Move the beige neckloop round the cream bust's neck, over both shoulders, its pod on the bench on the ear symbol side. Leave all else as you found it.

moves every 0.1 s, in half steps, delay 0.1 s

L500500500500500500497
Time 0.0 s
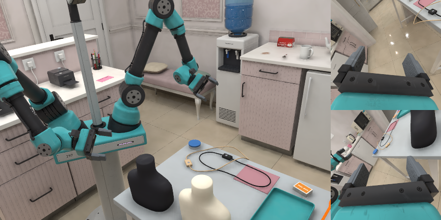C525 R434634469598519496488546412094 L548629570570528434435564459094

L495504484501506504500
L489512454504516509495
L479516434505524514500
L469520424505526516495
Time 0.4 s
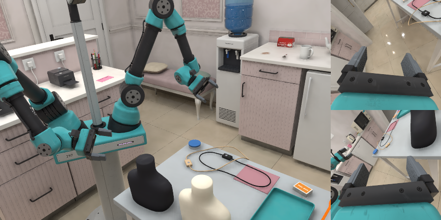C525 R434634469598519496488546412094 L547630564563532429429562465086

L463520418504524519500
L459522413503524520495
L458522412501520519500
L457522410500518520495
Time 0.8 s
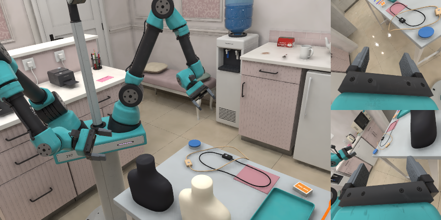C525 R434634469598519496488546412094 L539635546544541420416551480076

L457520410500514520500
L456522409501512522495
L456522409501508522500
L458522409501504522495
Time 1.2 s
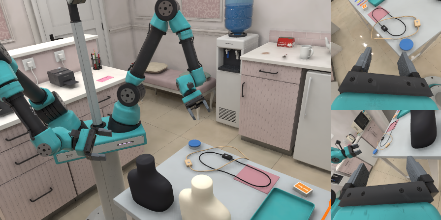C525 R434634469598519496488546412094 L529639526529547417408538489066

L458520409502502523500
L458520409502500523495
L458522409502498523500
L461522410504496522495
